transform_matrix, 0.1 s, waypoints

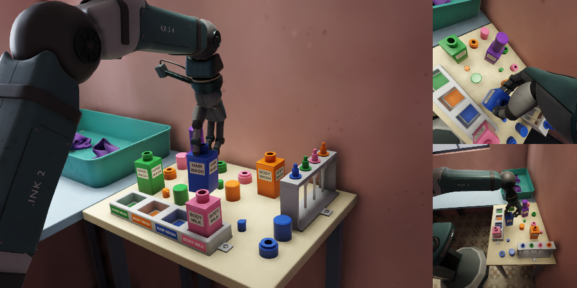R 605 153 949, -47 -6 -88, 87 14 -47, 37, tips 15 20 124, 24 72 125, 6 73 126. Base. Camera 7 -395 1269, 71 61 -35, 63 -78 -7
matrix: -0.151 0.872 -0.466 0.605 0.988 0.140 -0.059 0.153 0.014 -0.470 -0.883 0.949; gripper: 0.037; thumb: 0.015 0.020 0.124; index: 0.024 0.072 0.125; middle: 0.006 0.073 0.126
base: 0.000 0.000 0.000

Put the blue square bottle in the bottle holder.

matrix: -0.091 0.895 -0.436 0.570 0.995 0.096 -0.012 0.153 0.031 -0.435 -0.900 0.965; gripper: 0.023; thumb: 0.017 0.038 0.121; index: 0.023 0.063 0.123; middle: 0.006 0.061 0.122
